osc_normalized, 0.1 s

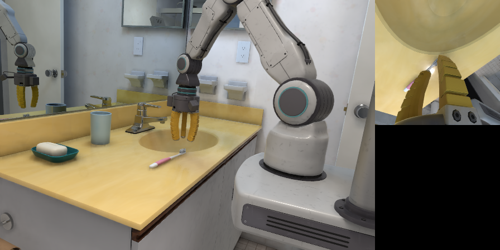R 408 -152 790, -1 0 -100, -59 -81 0, 34. Camera 71 683 1022, 36 -91 -20, -92 -38 9

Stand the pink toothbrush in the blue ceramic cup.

[-0.002, 0.007, -0.035, 0.000, 0.000, 0.000, 0.37]
